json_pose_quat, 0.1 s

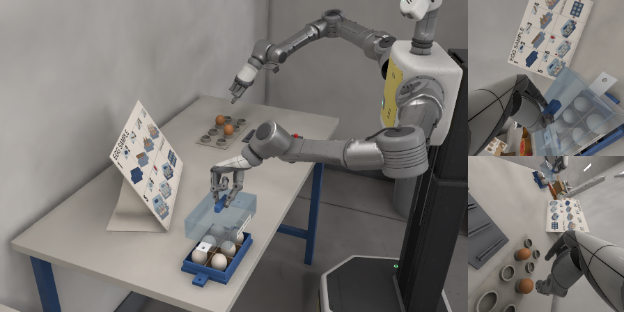R 678 -312 154, 43 -10 -90, 29 96 3, 30, tips 13 19 134, 16 83 135, 7 47 80, -11 43 71. L 645 476 164, 15 40 -90, -95 31 -2, 2, tips 17 -38 133, 17 -63 135, 7 -48 68, -11 -47 61. Base. Camera 507 1606 936, 8 -87 -48, -100 -10 1
{"right": {"position": [0.678, -0.312, 0.154], "rotation": [0.228, 0.148, 0.962, -0.017], "gripper": 0.030, "thumb": [0.013, 0.019, 0.134], "index": [0.016, 0.083, 0.135], "middle": [0.007, 0.047, 0.080], "ring": [-0.011, 0.043, 0.071]}, "left": {"position": [0.645, 0.476, 0.164], "rotation": [0.182, -0.575, 0.789, 0.122], "gripper": 0.002, "thumb": [0.017, -0.038, 0.133], "index": [0.017, -0.063, 0.135], "middle": [0.007, -0.048, 0.068], "ring": [-0.011, -0.047, 0.061]}, "base": [0.000, 0.000, 0.000]}

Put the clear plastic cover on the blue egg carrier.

{"right": {"position": [0.678, -0.312, 0.153], "thumb": [0.014, 0.019, 0.134], "index": [0.016, 0.082, 0.135]}, "left": {"position": [0.647, 0.508, 0.144], "rotation": [0.184, -0.575, 0.788, 0.121], "gripper": 0.000, "thumb": [0.020, -0.070, 0.120], "index": [0.023, -0.033, 0.119], "ring": [-0.011, -0.046, 0.060]}}
